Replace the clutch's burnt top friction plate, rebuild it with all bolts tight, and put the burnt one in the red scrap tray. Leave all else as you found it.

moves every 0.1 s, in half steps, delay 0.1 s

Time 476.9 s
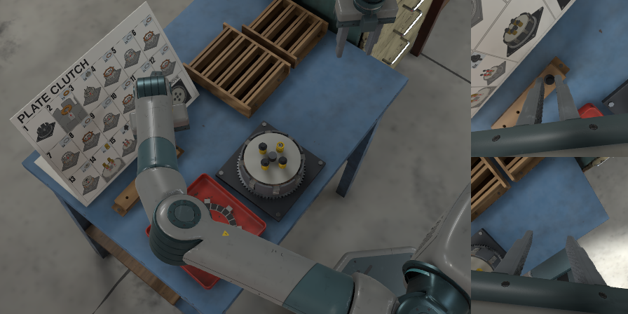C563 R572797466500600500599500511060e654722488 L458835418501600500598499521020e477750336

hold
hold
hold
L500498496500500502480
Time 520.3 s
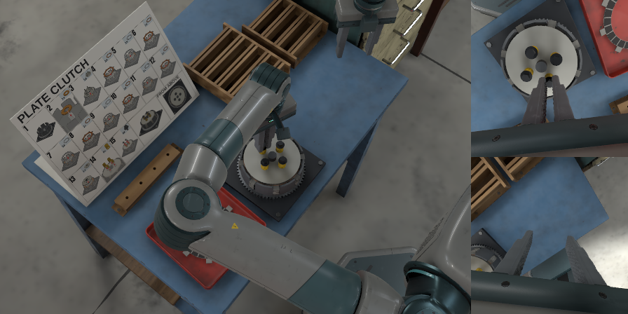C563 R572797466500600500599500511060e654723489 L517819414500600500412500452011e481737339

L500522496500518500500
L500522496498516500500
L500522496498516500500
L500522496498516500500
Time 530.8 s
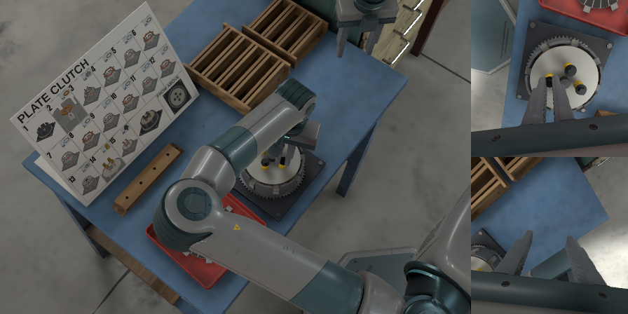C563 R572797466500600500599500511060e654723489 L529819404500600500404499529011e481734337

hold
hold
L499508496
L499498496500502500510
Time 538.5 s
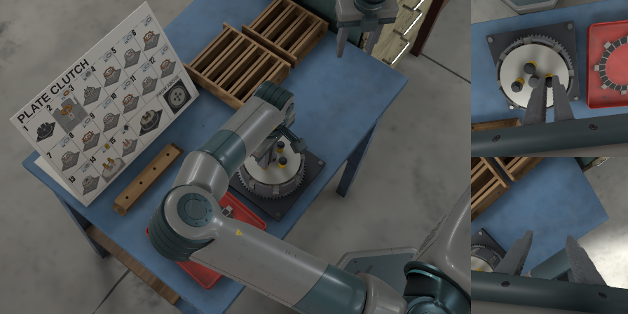C563 R572797466500600500599500511060e654723489 L519819403500600500435500424011e481727331

hold
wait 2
L500510498
L500498498500502500510
L500496498500502500507
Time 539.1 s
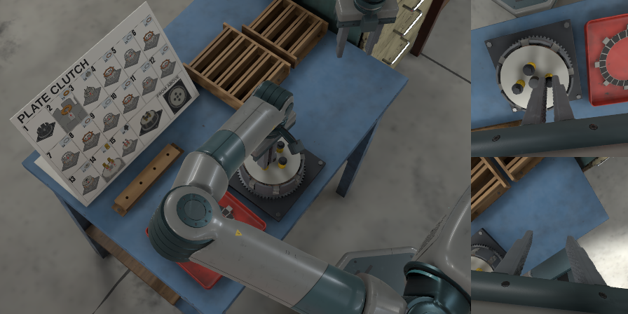C563 R572797466500600500599500511060e654723489 L519819403500600500431500427011e481728331

hold
hold
hold
L500498496
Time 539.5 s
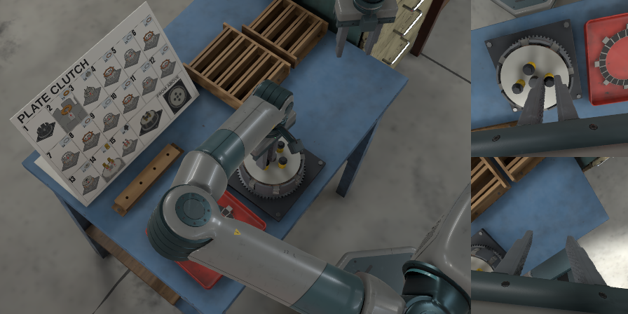C563 R572797466500600500599500511060e654723488 L519819403500600500431500428018e481727331

hold
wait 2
L500484498
L502466498500498500500
L505446505500484500500
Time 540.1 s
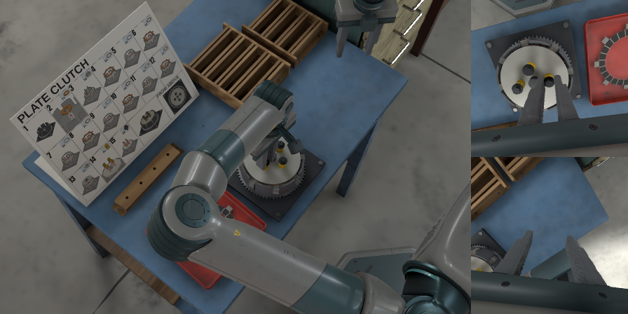C563 R572797466500600500599500511060e654722488 L519819403500600500431500428018e481727331

L513436512500466500500
L523446527500438500500e529456528
L534464538500412500500e537454543
L541494545500396500500e541466559
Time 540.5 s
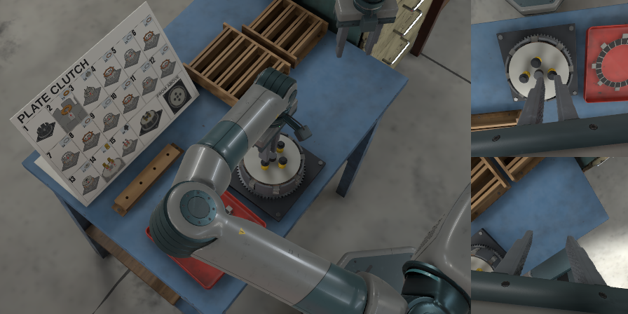C563 R572797466500600500599500511060e654722488 L520809405500600500444500417018e483721331

L541518545500392500500e539482563
L532540536500412500500e529498556
L521552525500438500500
L511554511502466500500
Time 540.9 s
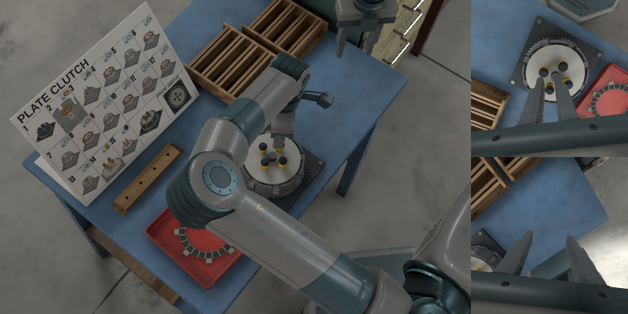C563 R572797466500600500599500511060e654722489 L527811413500600499500499400018e490716341

L506546503
L502528498
hold
hold
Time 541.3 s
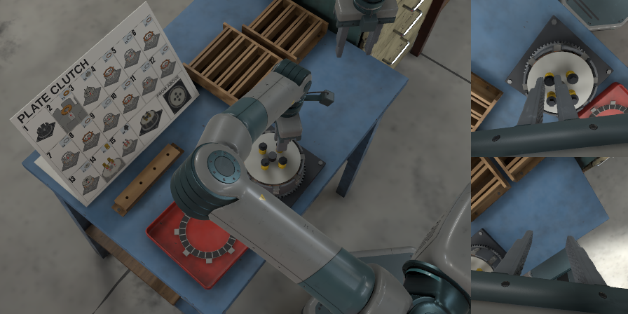C563 R572797466500600500599500511060e654722488 L528819415500600500515500401018e491719345

hold
L500500498500502500482
hold
hold
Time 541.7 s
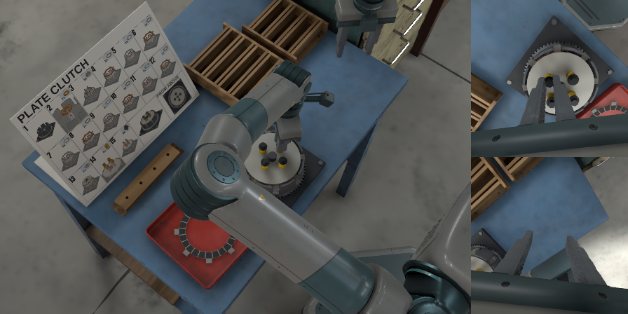C563 R572797466500600500599500511060e654722488 L528819415500600500515500401011e491719345

hold
hold
L500506498
L500512498
L500518498500512500500
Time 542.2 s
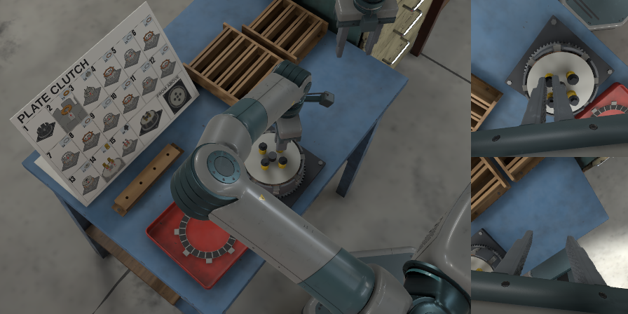C563 R572797466500600500599500511060e654722488 L528819415500600500515500401011e491720345

L500524498500526500500
L500524496500536500500
L499524496500540498500
L499524496500540498500e492524503
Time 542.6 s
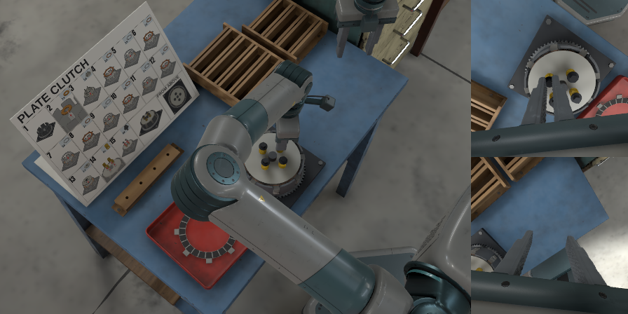C563 R572797466500600500599500511060e654722489 L528819415499600500501500400011e490721346

L499524496500540498500
L499524496500540500500
L499524496500542500500
L499524496500542500500
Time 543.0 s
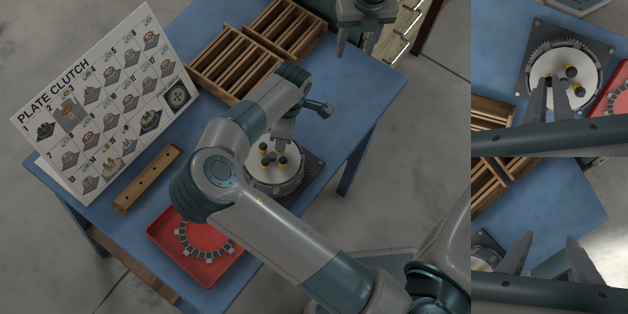C563 R572797466500600500599500511060e654723489 L528819415500600500478500403011e489722345

L499524496500542500500
L499524496500540500500
L499524496500540500500
L499524496500540500500
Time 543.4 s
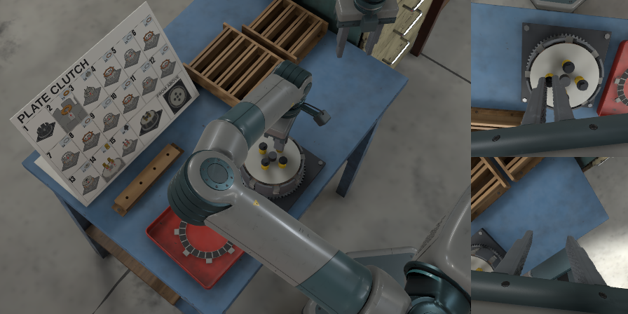C563 R572797466500600500599500511060e654723489 L528819415500600500456500410011e488724345

L499524496500542500500e494520503
L499524496500542500500
L499524496500540500500
L499524496500530500500
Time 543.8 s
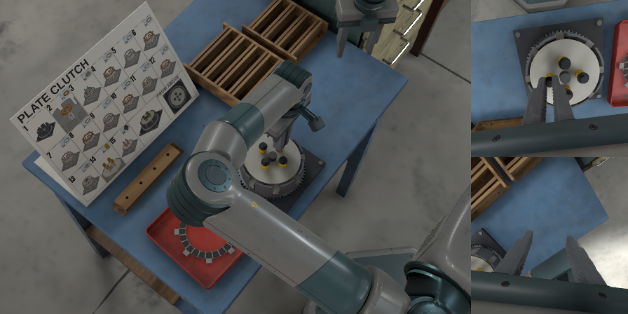C563 R572797466500600500599500511060e654722489 L528819415500600500436500423011e488726345

hold
hold
hold
hold
L499510496
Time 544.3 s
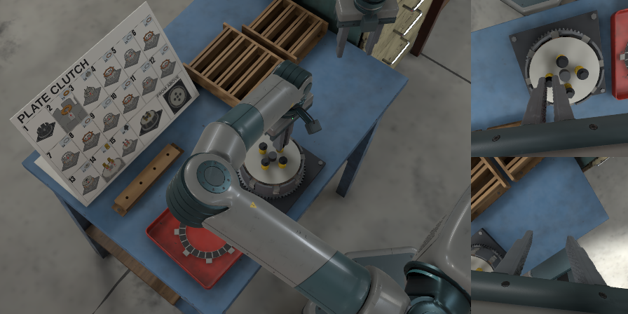C563 R572797466500600500599500511060e654723489 L528819415500600500429500429011e487726345

L499498496500502500510
L499496496500502500507
hold
L501496494500500500500
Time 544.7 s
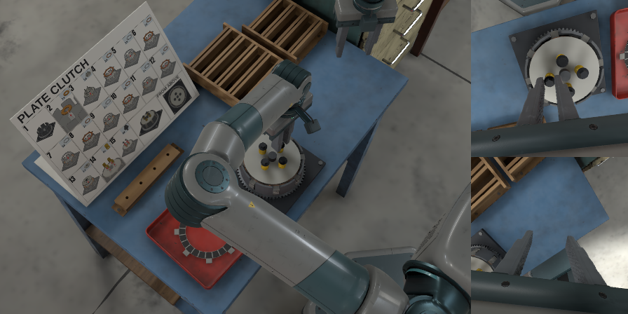C563 R572797466500600500599500511060e654723489 L528819415500600500429500430018e487726345

hold
hold
hold
hold
L500482498
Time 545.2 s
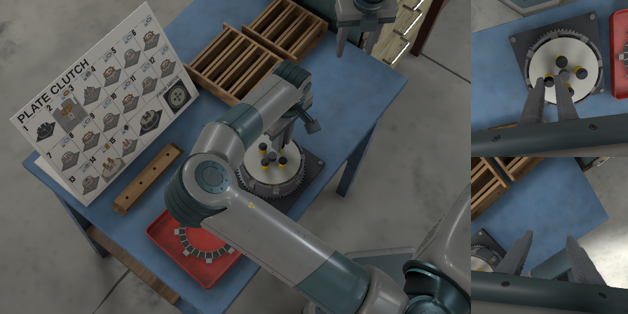C563 R572797466500600500599500511060e654722488 L528819415500600500429500430018e487726344

L499462496
L493428489e505462478
L486404480e503450462
L472386462e497444441
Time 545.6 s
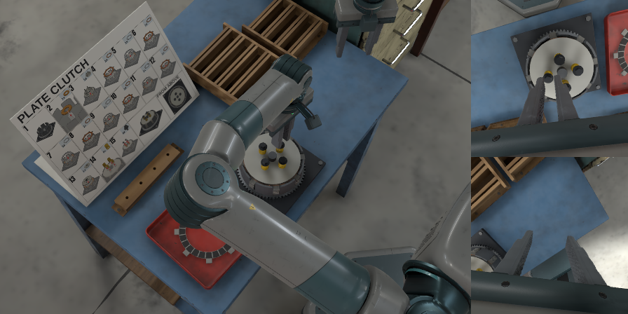C563 R572797466500600500599500511060e654722488 L527812414500600500429500430018e488723343

L464382449500500500540e493448427
L464400449500500500540e492458431
L473424460500500500540
L485456478498500500540
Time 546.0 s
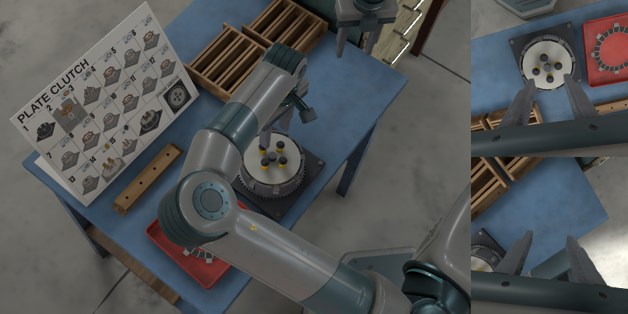C563 R572797466500600500599500511060e654722488 L522793407500600500429500430060e487714331

L493480489498500500540
hold
hold
hold
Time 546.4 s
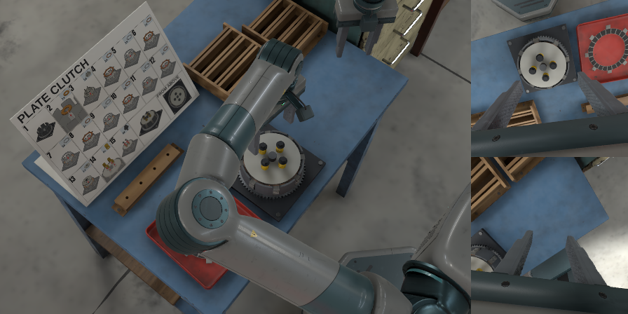C563 R572797466500600500599500511060e654722488 L520789405500600500429500430100e487711328

hold
hold
hold
hold
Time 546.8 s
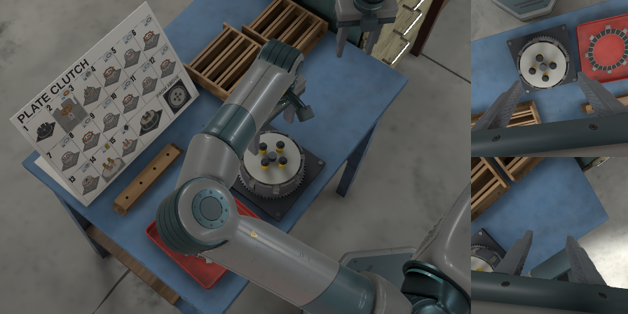C563 R572797466500600500599500511060e654722488 L520789405500600500429500430100e487711328

hold
hold
hold
hold
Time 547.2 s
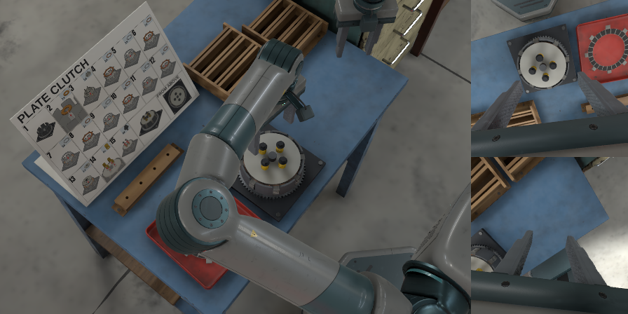C563 R572797466500600500599500511060e654722488 L520789405500600500429500430100e487711328

done
